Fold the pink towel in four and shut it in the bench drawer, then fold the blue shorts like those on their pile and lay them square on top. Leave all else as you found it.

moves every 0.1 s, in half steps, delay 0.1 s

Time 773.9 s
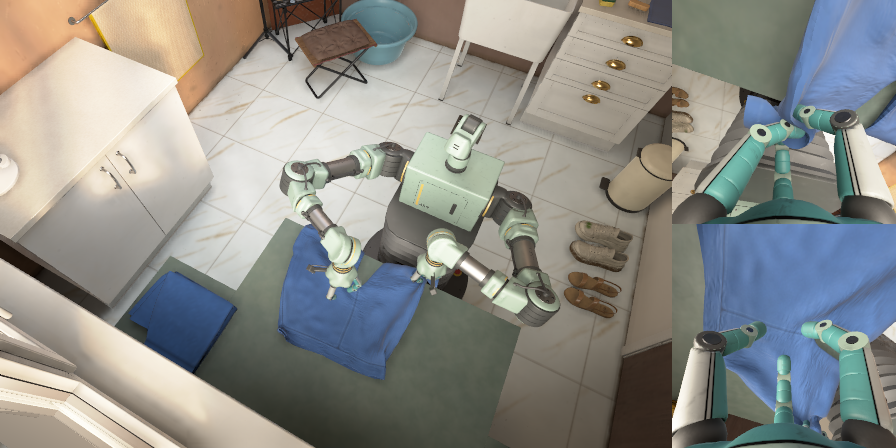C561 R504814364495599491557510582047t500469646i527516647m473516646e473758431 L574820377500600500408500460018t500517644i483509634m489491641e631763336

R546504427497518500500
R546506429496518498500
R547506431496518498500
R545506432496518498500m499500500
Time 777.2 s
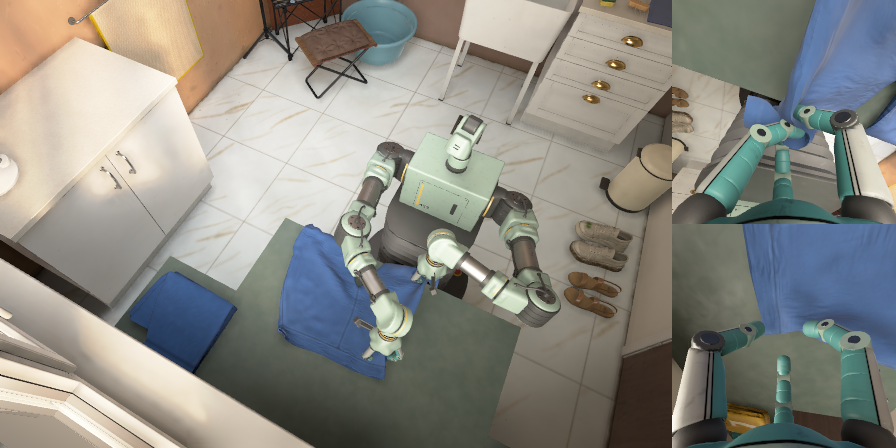C561 R534822318493599487585513552050t500467647i529517647m472516646e513767392 L575820377500600500408500460018t500517644i483509634m489491641e631763336

R511524486
R515528483502498499500
R513532481502498499500i499499500m501500500
R512536483504498499500t500501500
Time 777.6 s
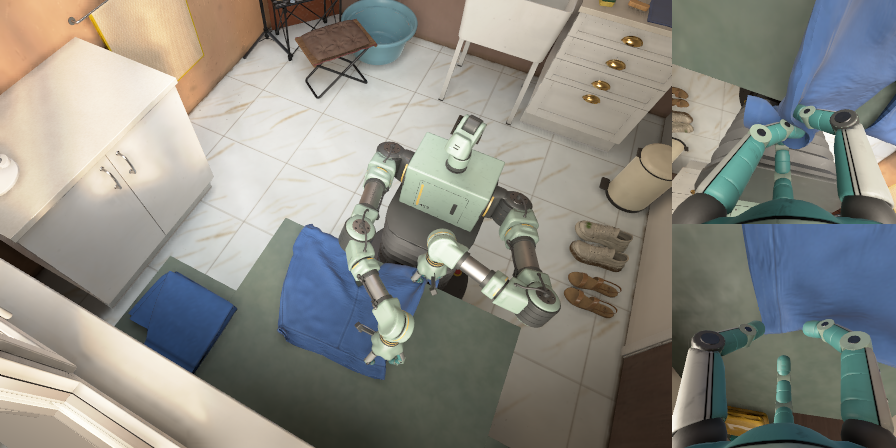C561 R536827315494599488584511553050t500467647i529517647m472516646e519771389 L575820377500600500408500460018t500517644i483509634m489491641e631763336

R510538484
R508538488504498499500t500504499i495497498m505497499
R507540489502496499500t500501500i499500500m500500501
R502538493502496499500i501500500m499500500
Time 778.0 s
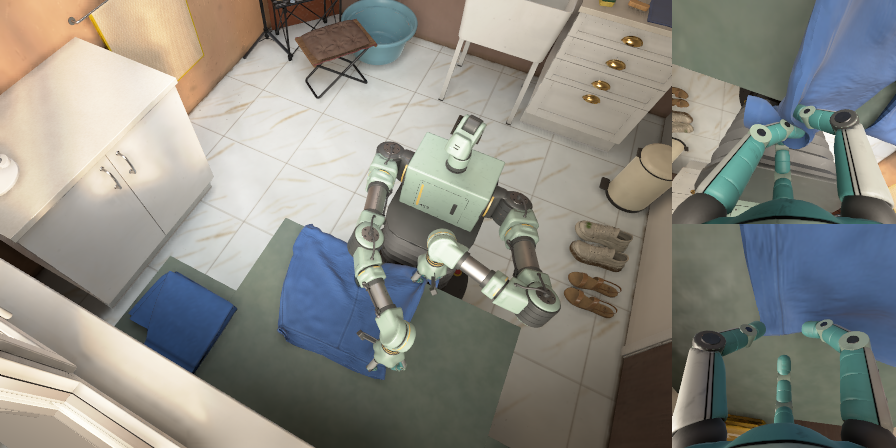C561 R537833312494599491584510554046t500468646i527515646m473516646e524774387 L575820377500600500408500460018t500517644i483509634m489491641e631763336

R502540496i502501501
R500536500
R500536500
R500530503
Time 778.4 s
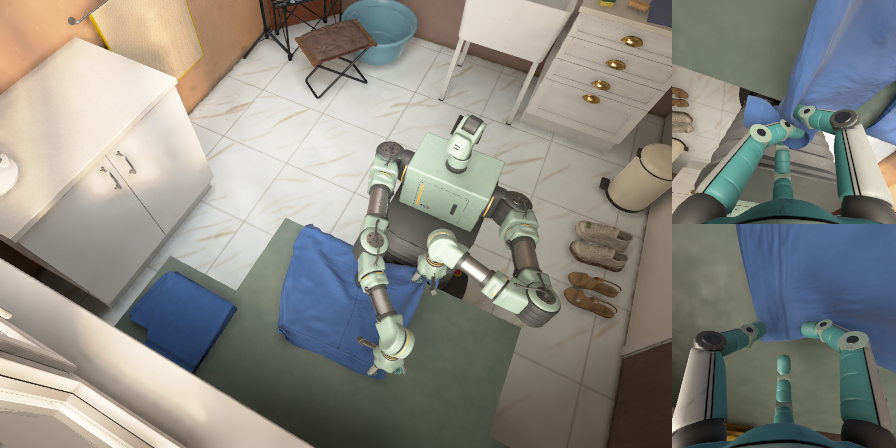C561 R538840311495600492583509555047t500469646i527516647m473516646e527780385 L575820377500600500408500460018t500517644i483509634m489491641e631763336

R500526503
hold
R498508504
hold
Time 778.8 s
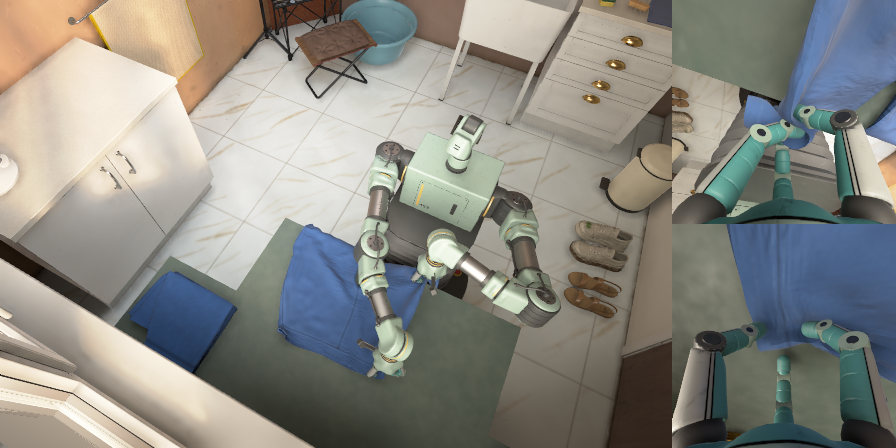C561 R538844311495600492583509555047t500469646i527516646m472516646e528782385 L575820377500600500408500460018t500517644i483509634m489491641e631763336

hold
hold
hold
Rt500505500i496498500m504498500
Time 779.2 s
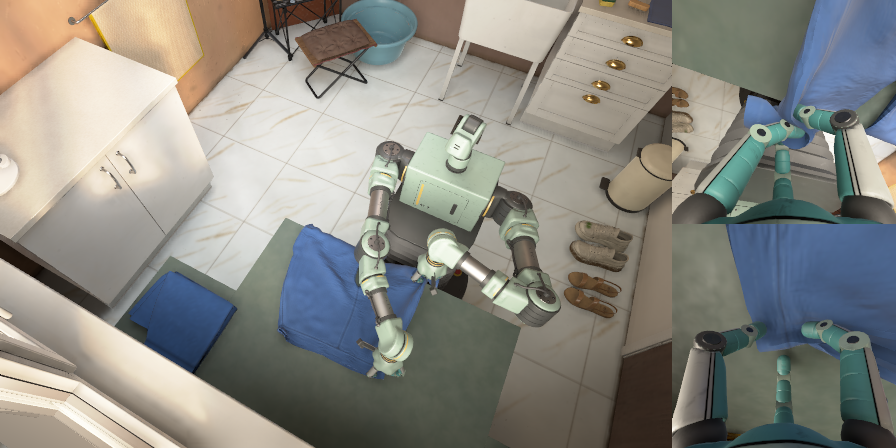C561 R538844311495600492583509555047t500469646i527516646m472516646e528782385 L575820377500600500408500460018t500517644i483509634m489491641e631763336

hold
hold
Rt500505500i497498500m504498500
Ri497498500m504498500
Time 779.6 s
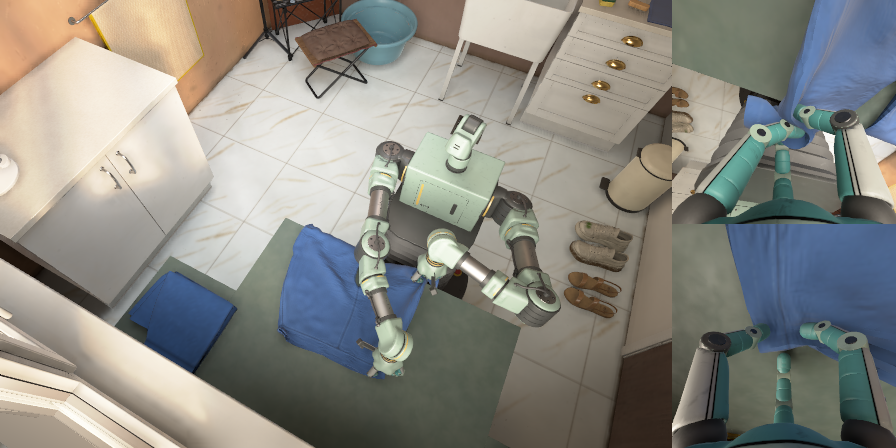C561 R537844311495600492583509555039t500474646i525515646m476514646e528783385 L575820377500600500408500460018t500517644i483509634m489491642e631763336

Rt500505500m504498500
Rt500505500i497498500m504498500
Rt500505500m504498500
Rt500505500m504498500
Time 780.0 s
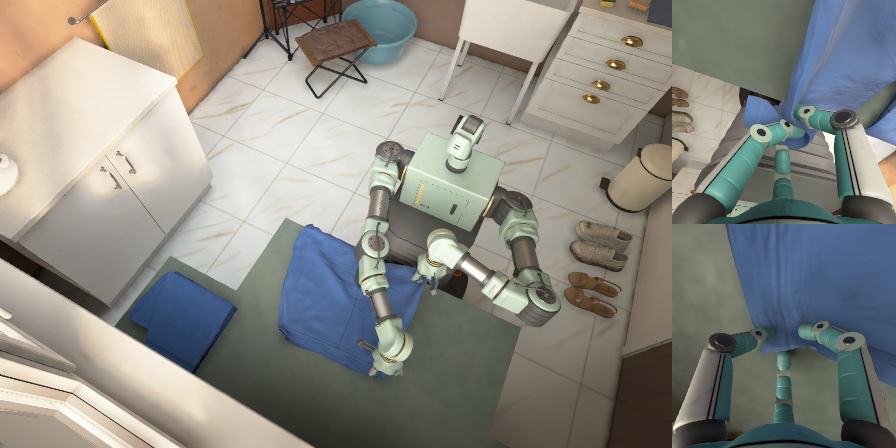C561 R537844311495600492583509555031t500480647i523514646m481511646e528783385 L575820377500600500408500460018t500517644i483509634m489491642e631763336

Rt500505500i501500501m504498500
Rt500505500m504498500
Rt500505500m504497500
Rt500505500m504497500
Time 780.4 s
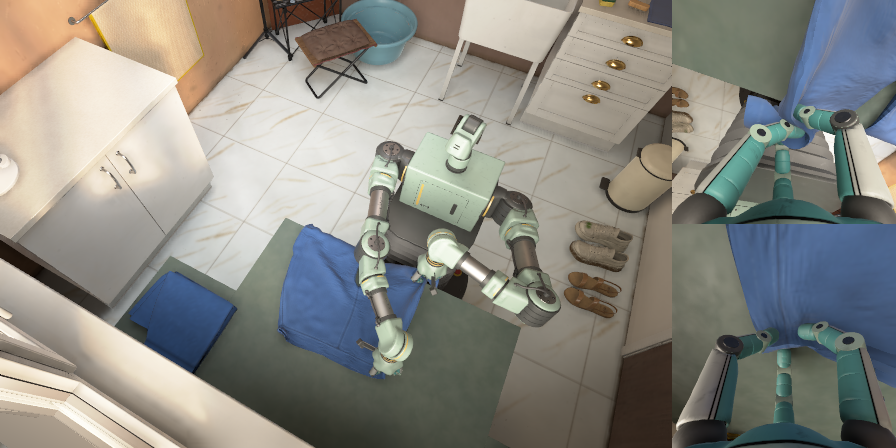C561 R537844311495600492583509555023t500485647i523514646m485509647e528783385 L575820377500600500408500460018t500517644i483509634m489491642e631763336

Rt500505500m504497500
Rt500505500m504497500
Rt500506499m505497499
Rt500506499m506496499
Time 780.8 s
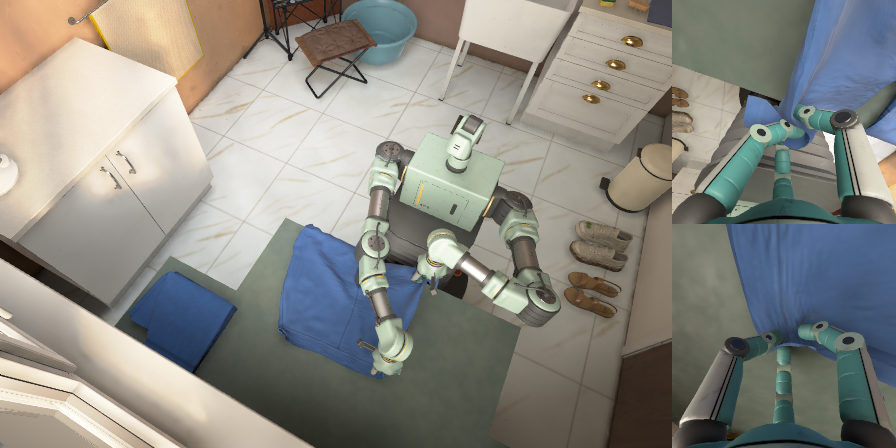C561 R537844310495600492583509555017t500491647i523514646m489507647e528782385 L575820377500600500408500460018t500517644i483509634m489491642e631763336

Rt500506499m506497499
Rm506496499
Rt500502499i500499500m504497498
Rt500514492i484491494m518488488
Rt500525484i472483484m531481475
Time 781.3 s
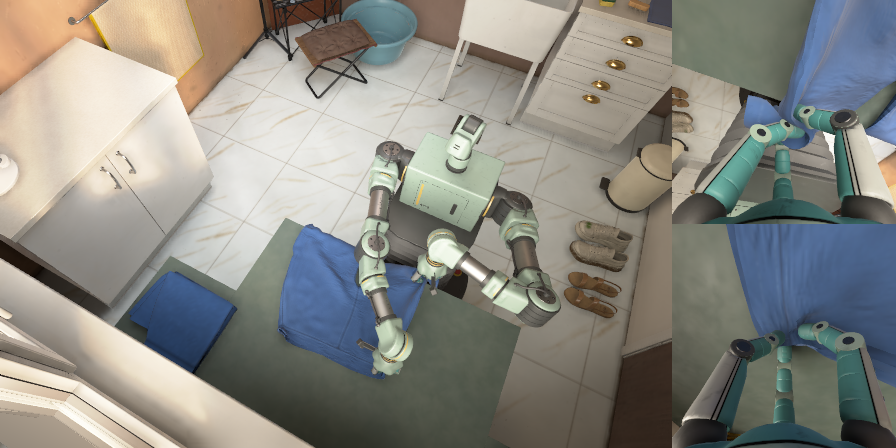C561 R538844310495600492583509555015t500493648i523514646m490507649e528782385 L575820377500600500408500460018t500517644i483509634m489491642e631763336

Rt500530477i466480476m537477465
Rt500530478i476486482
hold
Ri480489485
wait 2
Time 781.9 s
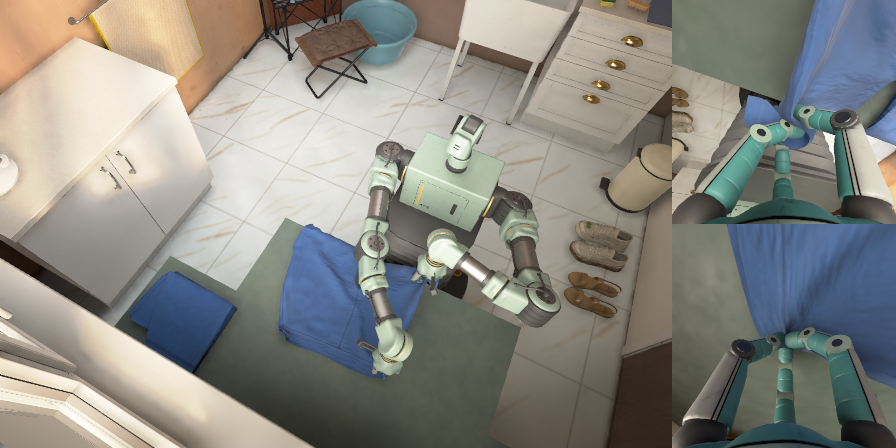C561 R537844310495600491583509555002t500495646i509505640m491508648e528783385 L575820377500600500408500460018t500517644i483509634m489491642e631763336

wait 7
R499492506 L497494505
R498484507 L495492507
R495476509 L491488508500498503500
R492468509498498501500 L489486509
R490464510 L488484510501498504500
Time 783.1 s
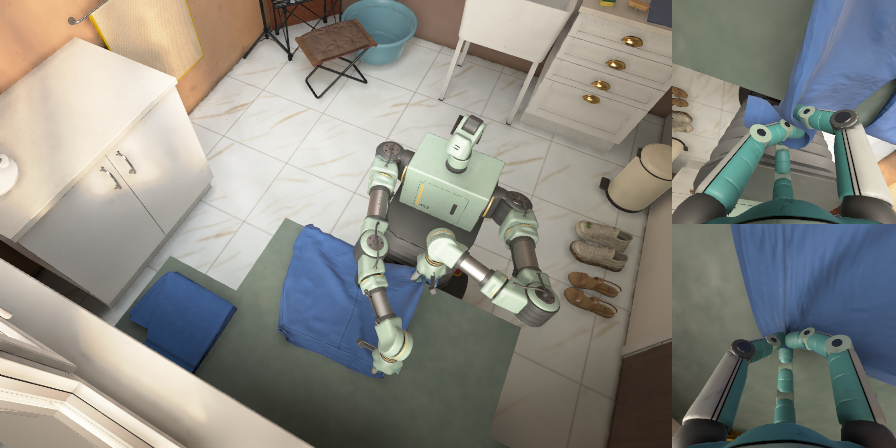C561 R537842311495600491583509555002t500496646i509505640m491508648e527782385 L574820377499600500409500460018t500517644i483509634m489491642e630762336

R490462510498498501500 L486484511
R486462511498498501500 L484484513503498503500
R486460511 L481482515
R484460513497496500500 L480480516503496503500
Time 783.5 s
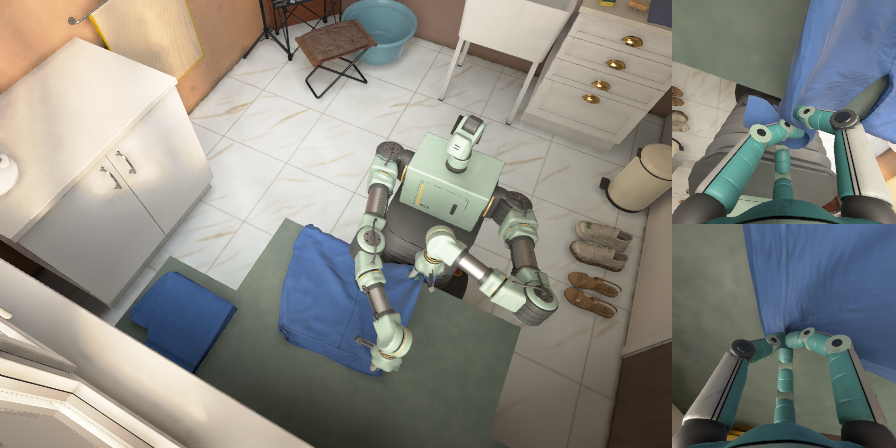C561 R535837311494599491582510556002t500496646i509505640m491508648e525778386 L572817378498600501409498459018t500516644i483509634m489491642e629762336

R482460512 L478480518
R480460514496496501500 L477480516501496504500
R480462514 L475480517501496504500
R479460515497498503500 L473478517501496504500
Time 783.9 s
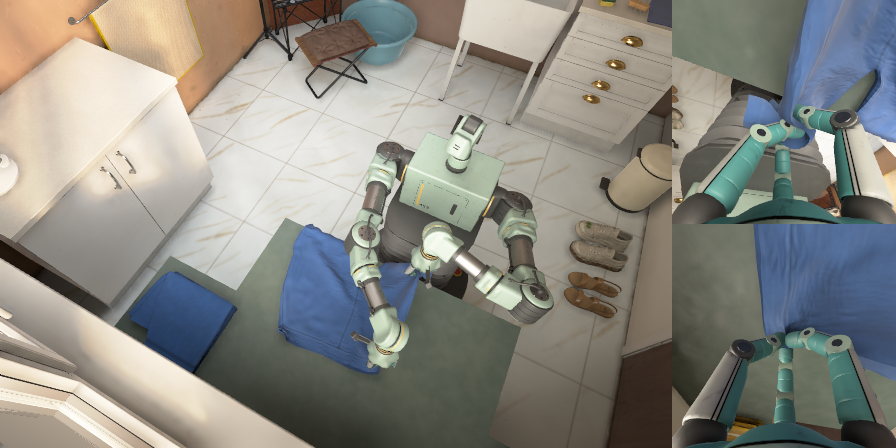C561 R532831313494599489581511558002t500496646i509505640m491508648e521774388 L568815381496600502410497457018t500516644i483509634m489491642e626760337

R477462516497498503500 L472478520503496503500
R475464517497498503500 L471478521503496503500
R473464517497498503500 L468478521503496503500
R474466516497498503500 L468478521501496504500
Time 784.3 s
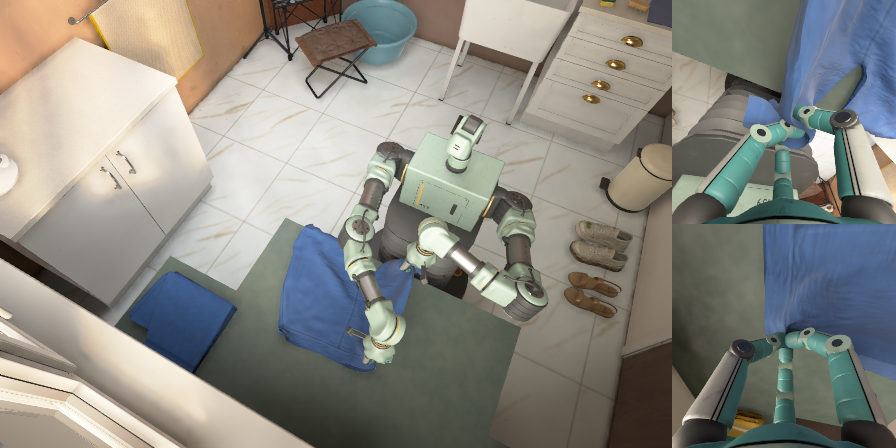C561 R529825314493599487580513558002t500496646i509505640m491508648e516770391 L564812383494600504411496455018t500516644i483509634m489491642e622759339

R471468516497498503500 L468478521500496503500
R474470516497498503500 L468480521501496502500
R471472516497498503500 L469480522501496502500
R474476516497498503500 L470482520503496503500
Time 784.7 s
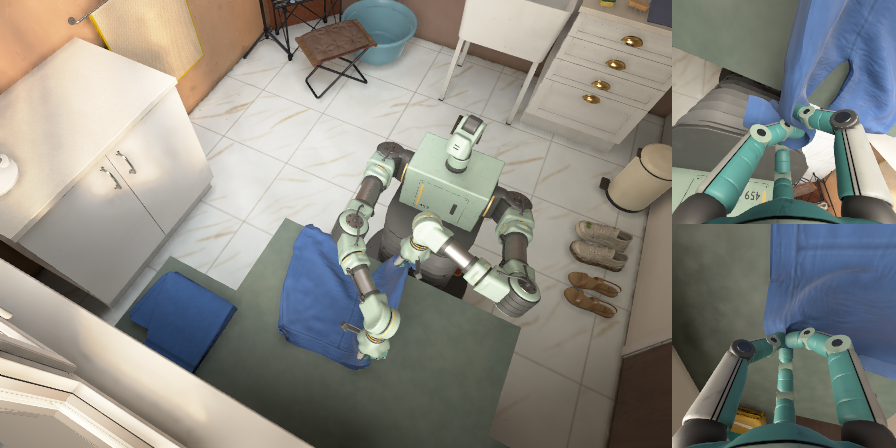C561 R524820316492599485579516559002t500496646i509505640m491508648e512766393 L558809386493600504412495453018t500516644i483509634m489491641e617757341

R473478514496498501500 L472482520
R477480513 L475484517501496502500
R482482512 L480486516
R489488509498500501500 L486488511
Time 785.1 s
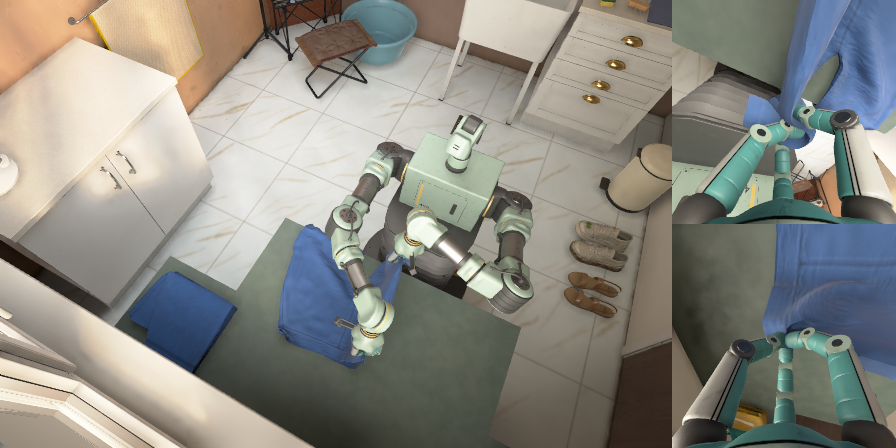C561 R520817318491598483579517559002t500496646i509505640m491508648e507764396 L554806389492600505413495451018t500516644i483509634m489491641e613756343

hold
R498496504 L498496504500500503500
hold
L501498502
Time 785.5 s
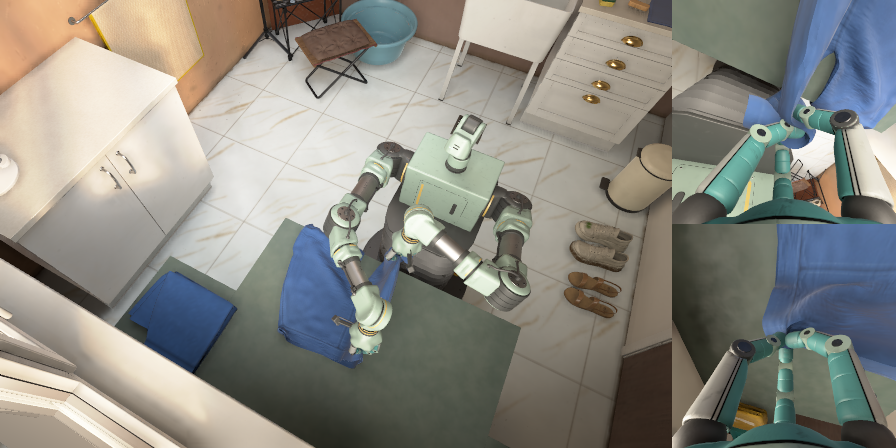C561 R519816319491598483579518559002t500496646i509505640m491508648e506763397 L552805390491600505413495451018t500516644i483509634m489491641e611755344

hold
hold
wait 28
B500497500
B500488500
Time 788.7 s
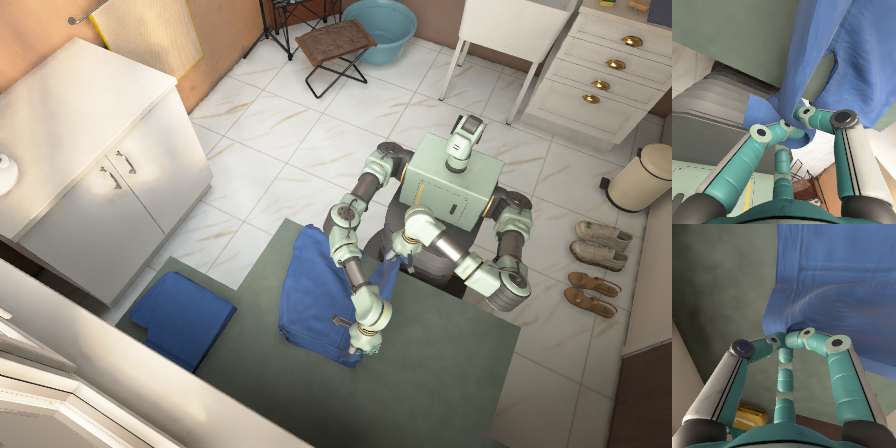C561 R519816319491598483579518559002t500496646i509505640m491508648e506763397 L552805390491599505413494451017t500516644i483509634m489491641e611755343

B500473500
B500458500
B500447500
B500440500
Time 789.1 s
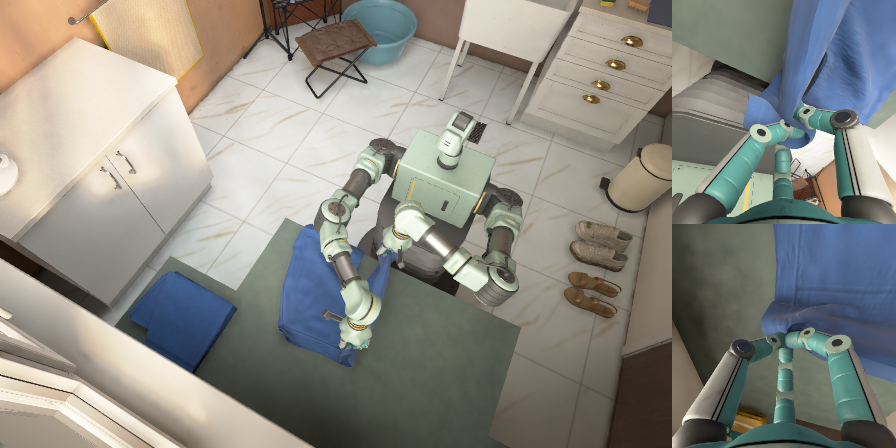C561 R505816326490598483579518559002t500496646i509505640m491508648e492763405 L539805397490599505413494451017t500516644i483509634m489491641e597755351

B499437500
B499439501
B500446501
L506496501500500500500 B500456500
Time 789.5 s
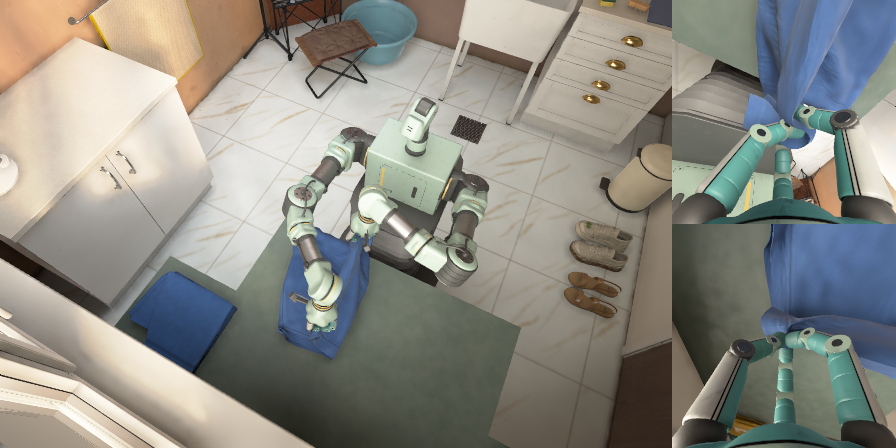C561 R486816337491598483579518559002t500496646i509505640m491508648e476763414 L519805408491599505413494450017t500516644i483509634m489491641e581755360

B500469499
B500484500
hold
hold
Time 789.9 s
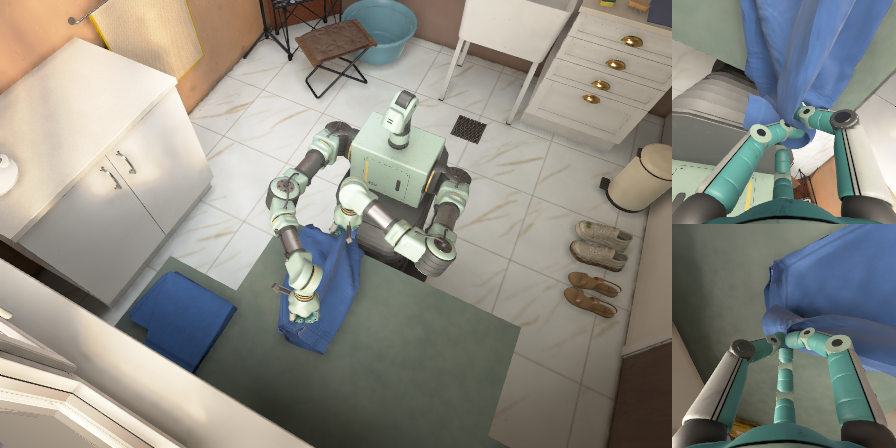C561 R476816342491598483579518559002t500496646i509505640m491508648e464763420 L509805413491600505413495450017t500516644i483509634m489491641e569755367

L506498501
hold
hold
hold
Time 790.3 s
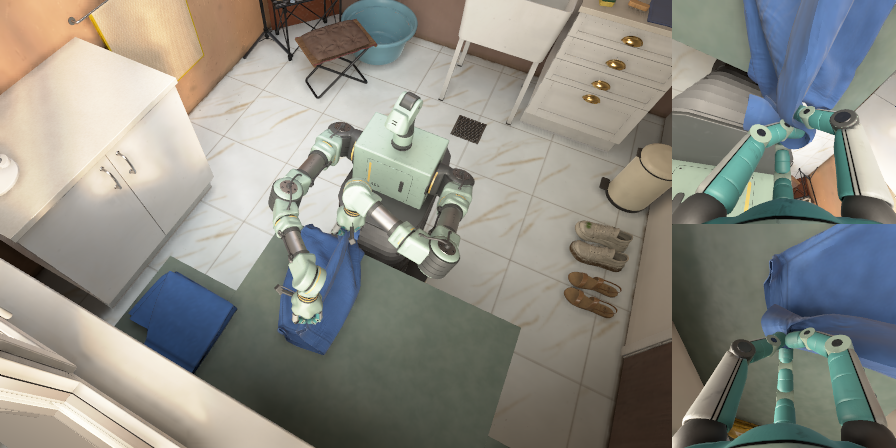C561 R477816342491598483579518559002t500496646i509505640m491508648e464763420 L510805413491599505413494450017t500516644i483509634m489491641e569755367

hold
hold
hold
hold
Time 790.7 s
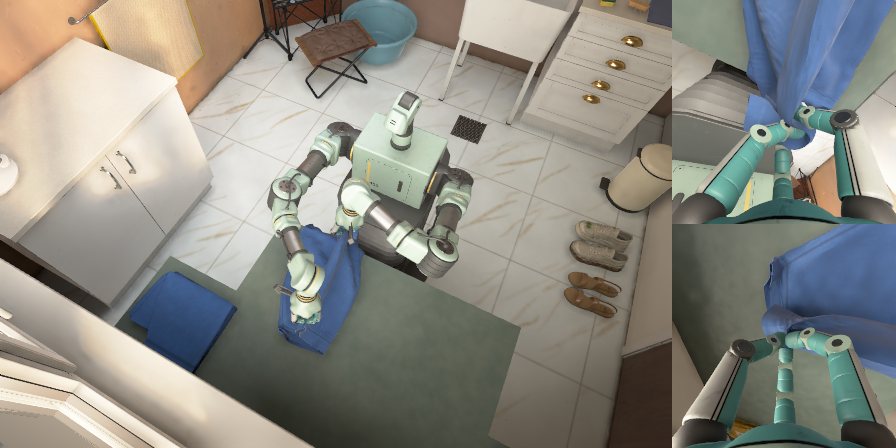C561 R477816342491598483579518559002t500496646i509505640m491508648e463763420 L510805413491599505413495450017t500516644i483509634m490491641e569755367

hold
Lt500479487
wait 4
R504496502 L506490501
R507492499 L510484497
R512490498 L518476493
R516488497 L522472490
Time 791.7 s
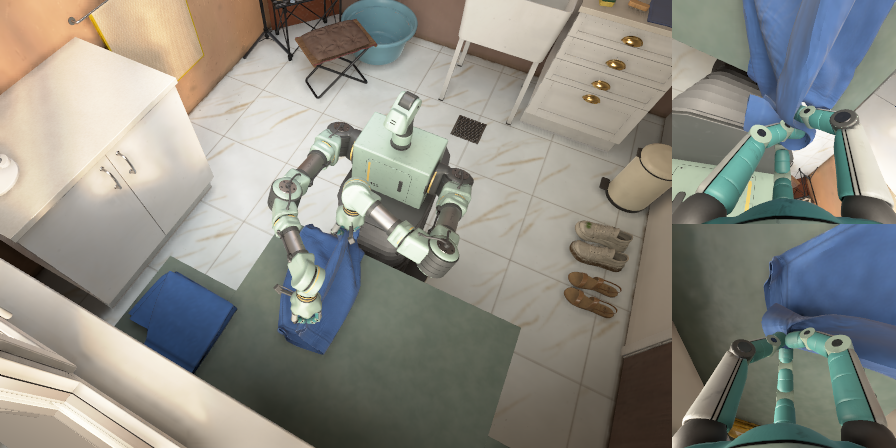C561 R477816342491598483578518559002t500496646i509505640m491508648e464763420 L510805413491599505413495450017t500516643i482509634m490491641e570755367

R517488496 L526470487
R519488495 L527470486
R521488494 L531472485
R523488494 L533476484
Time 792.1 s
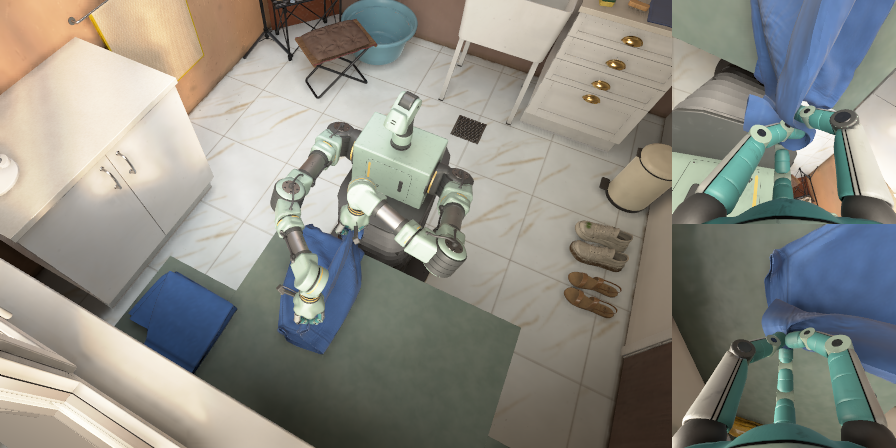C561 R480815340491598483579518559002t500496646i509505640m491508648e467762418 L515800410491599505413494450017t500516643i482509634m490491641e576752366

R525486493 L535480482
R527486491 L537482483
R528488490 L537484483
R528490490 L539486481
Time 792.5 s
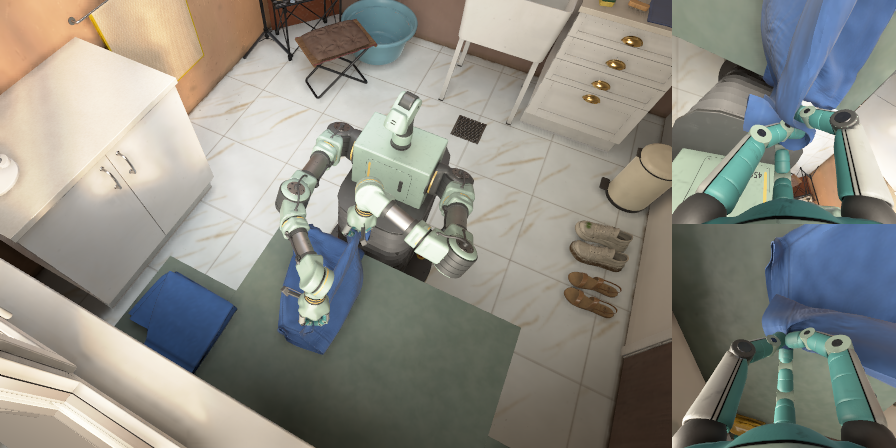C561 R483813339491598483578518559002t500496646i509505640m491508648e470761417 L519797407491599505413494451017t500516643i482509634m490491641e580751365

R528490490 L537490483
R524490491 L535492482
R522490492 L530494486
R518492493 L527496489
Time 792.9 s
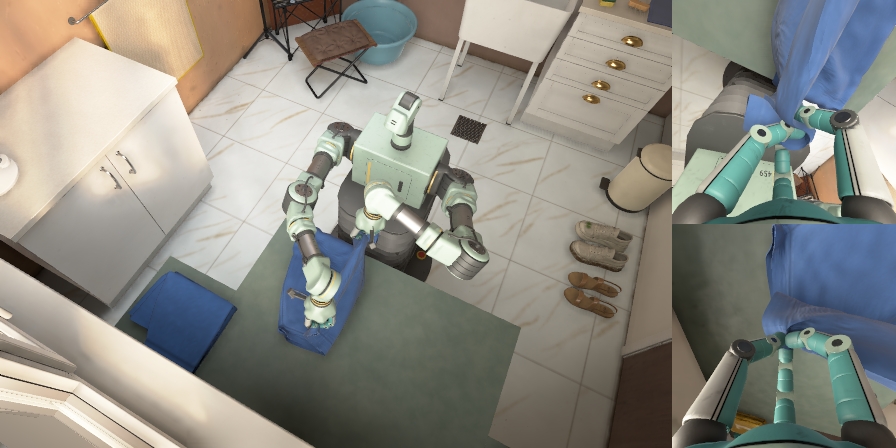C561 R487812337491598483579518559002t500496646i509505640m491508648e476761415 L525796404491599505413494450017t500516643i482509634m490491641e588750364

R513494497 L518496493
hold
hold
hold
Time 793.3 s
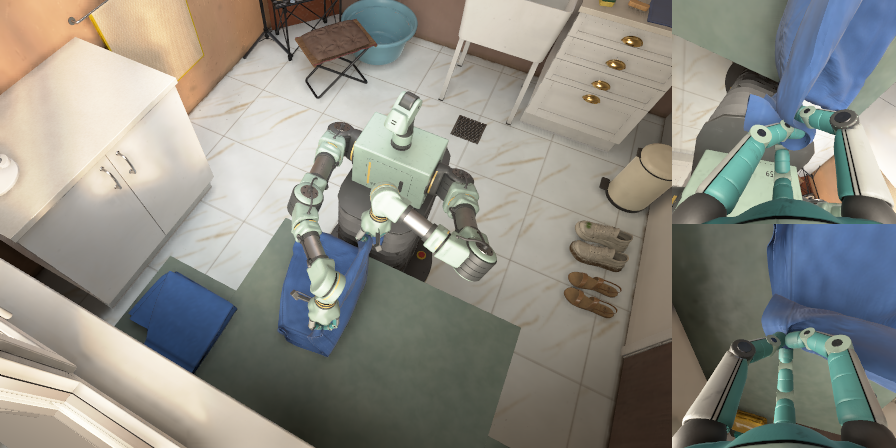C561 R490811335491598483578518559002t500496646i509505640m491508648e479761414 L529796402491599505413494451017t500516643i482509634m490491641e592751363

hold
hold
hold
L497498505
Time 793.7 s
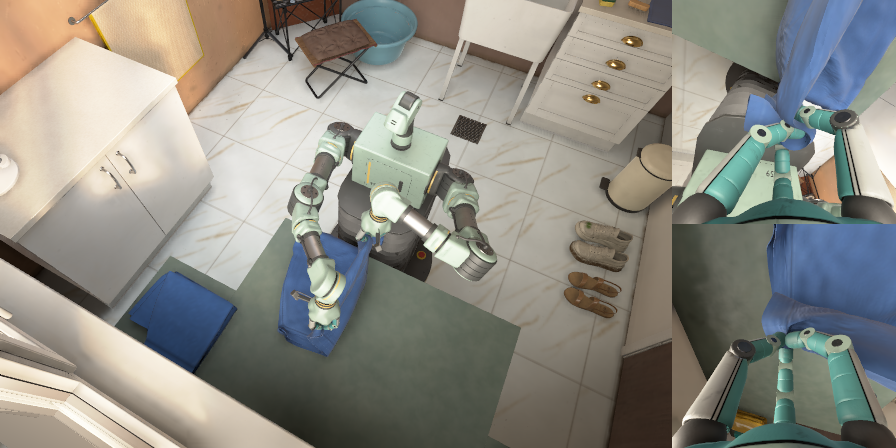C561 R490811335491598483578518559002t500496646i509505640m491508648e479761414 L529796402491599505413494450017t500516643i482509634m490491641e592751363

hold
hold
hold
hold
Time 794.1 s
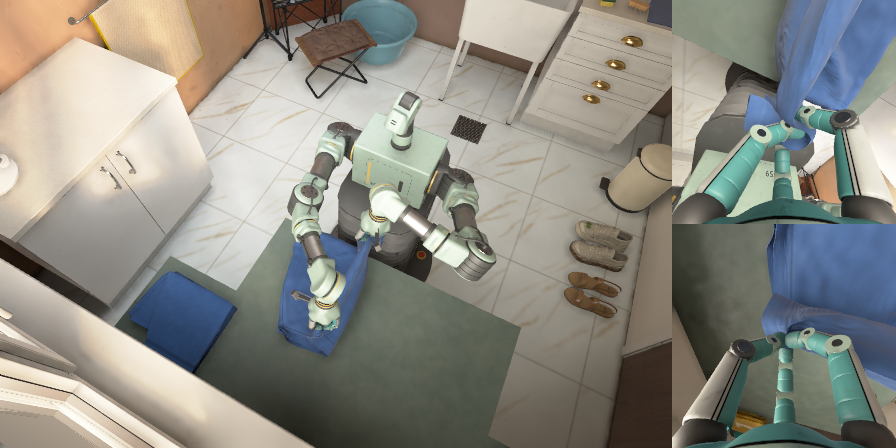C561 R490811335491598483578518559002t500496646i509505640m491508648e479761414 L528796402491599505413494450017t500516643i482509634m490491641e591751363

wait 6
R497502505 L498504504
R492506506498498501500 L495512507500498500500
R488512507 L492522509
R485514510 L489526509500496500500
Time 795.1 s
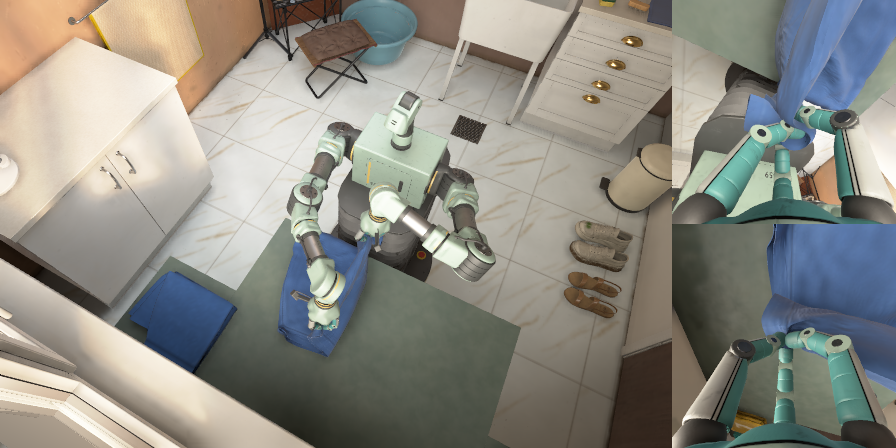C561 R489812336490598483578518560002t500496646i509505640m491508648e478761414 L528797403491599505413495450017t500516643i482509634m490491641e591751363

R483516511500498500500 L488530510
R483516511 L486532511500496500500
R483518511 L484534513
R480518511500498500500 L482534512500496500500
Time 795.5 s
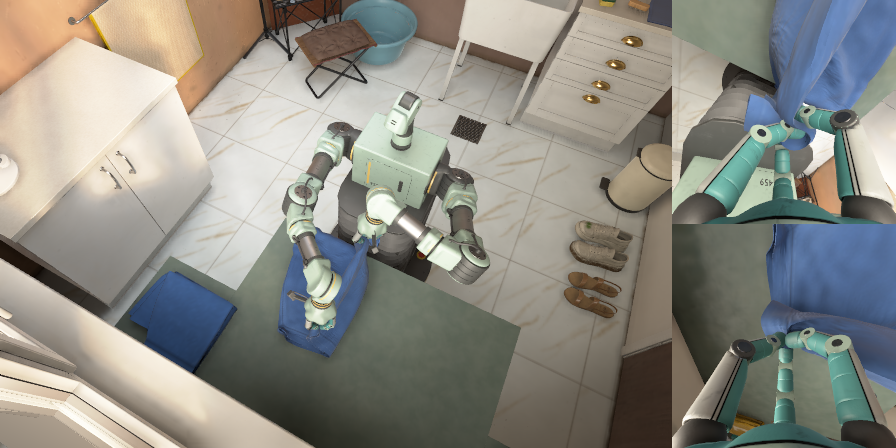C561 R486815337490598483578518560002t500496646i509505640m491508648e474763415 L526803404491599505415495448017t500516643i482509634m490491641e587755362

R479520512 L480536514500496500500
R479522512 L479536515500494500500
R477522513500498500500 L475538517501494502500
R476524512 L473538517
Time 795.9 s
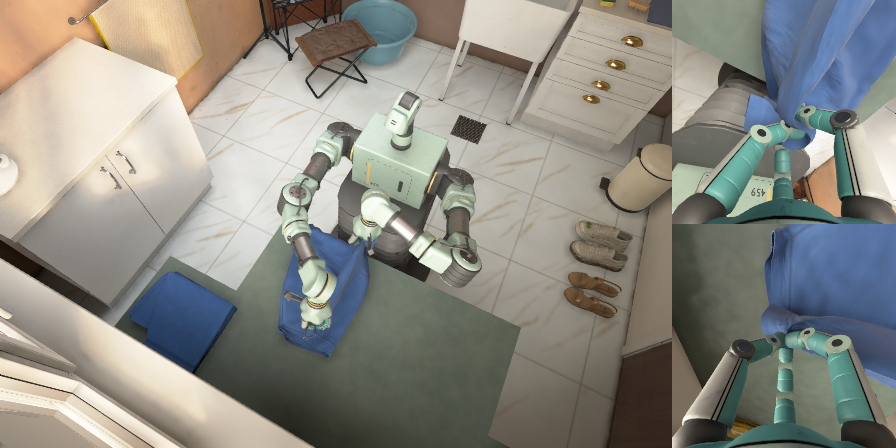C561 R483819338490598483577518561002t500496646i509505640m491508648e471764416 L523808406491599505416495446017t500516643i482509634m490491641e584758361

R476524512500498500500 L471538518501494502500
R474524513500498500500 L469538520501494502500
R474524513 L468538521503494503500
R474524513500498500500 L466538522503494503500
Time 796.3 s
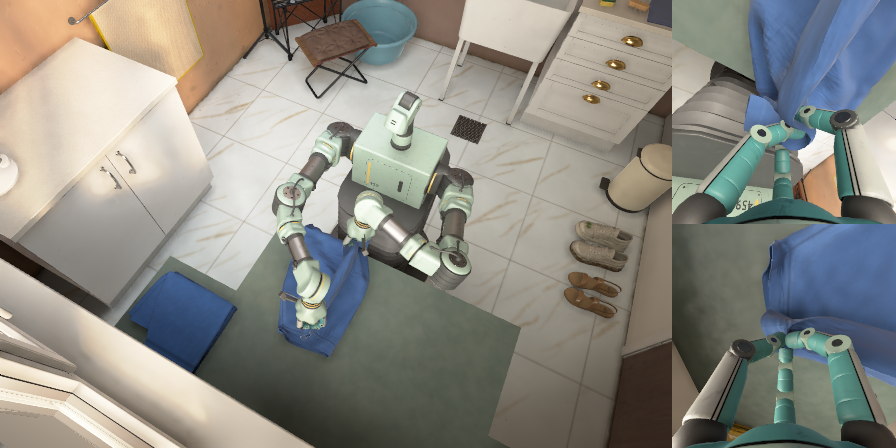C561 R479823340491598483576518562002t500496646i509505640m491508648e465767418 L517816408490599506418495443017t500516643i482509633m490491641e577764361

R474524513 L464536522
R474524513 L464536522503494503500
R473522514500498500500 L462534523
R473522514 L462534523501494504500
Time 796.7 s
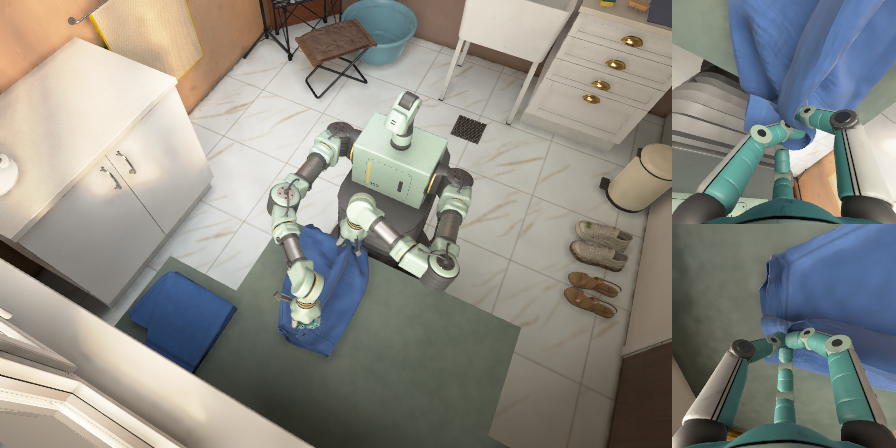C561 R475827341491598483576518562002t500496646i509505640m491508648e462769419 L512821411488599507419495441017t500516643i482509633m490491641e572767362

R474522513 L459532523
R474522513501498502500 L459530523503494503500
R477520513 L459528523
R474518513 L459526523503496503500
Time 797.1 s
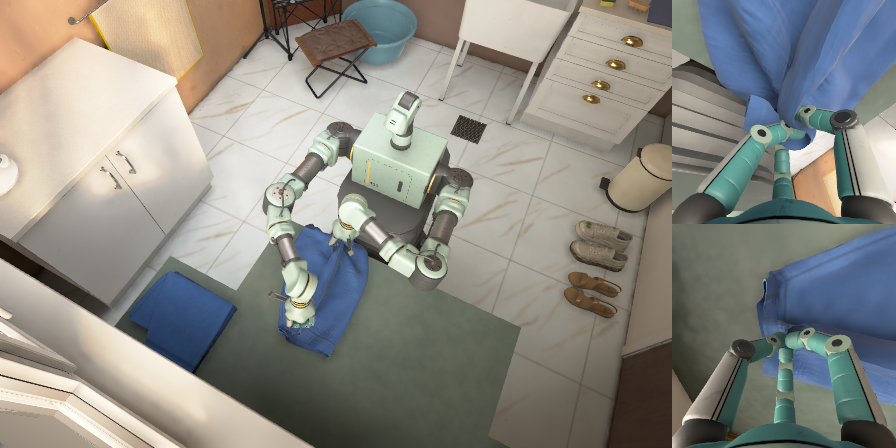C561 R471831343491598483575518563002t500496646i509505640m491508648e458771421 L505827415487599507421494439017t500515643i482509633m490491641e565771363

R474518513498498501500 L462526523501496502500
R476518512 L462524523
R477516513500498500500 L461522521500496503500
R479514512500498500500 L461522521
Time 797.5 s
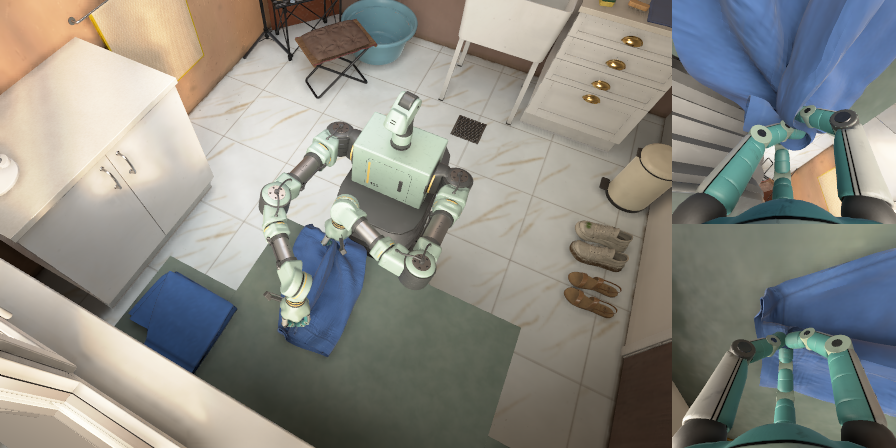C561 R467834344490598482574519564002t500496646i509505640m491508648e455773423 L499831418486599508422494437017t500515643i482509633m490491641e559775366

R480512511 L462520520501496502500
R482512509 L465518520501496502500
R483512511 L467516519501496502500
R485510510 L468514518501496502500t500480488
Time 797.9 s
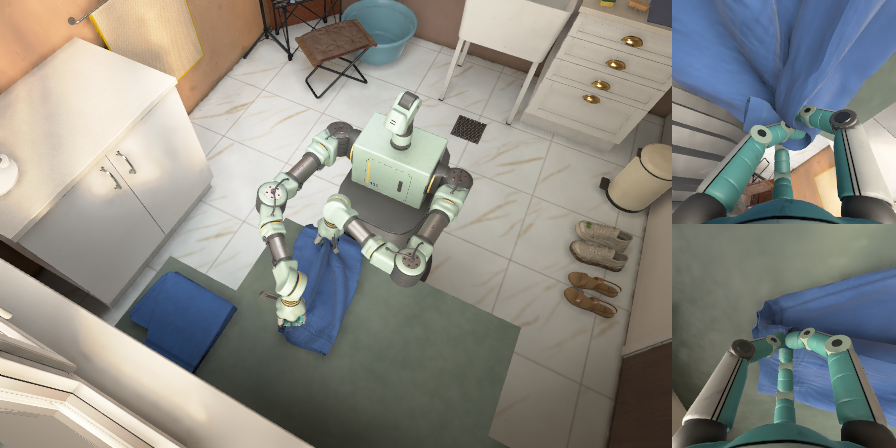C561 R463837346491598482574519565002t500496646i509505640m491508648e451775425 L492835421485599508424494435017t500515643i482509633m491491641e552778369

R485510510 L470514517501496502500
R486508509 L471512515
R488508507 L476510514501496502500t500480488
R491506508 L479508512
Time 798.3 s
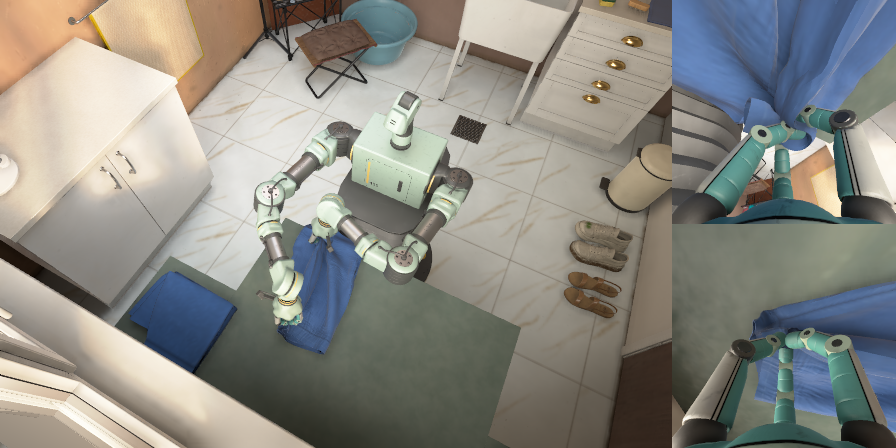C561 R461839347491598482574519565002t500496646i509505640m491508648e450776426 L487837423485598508425494434017t500515643i482509633m491491641e548780371

R494502505 L488504510
Lt500480488
hold
L501498502m521516483
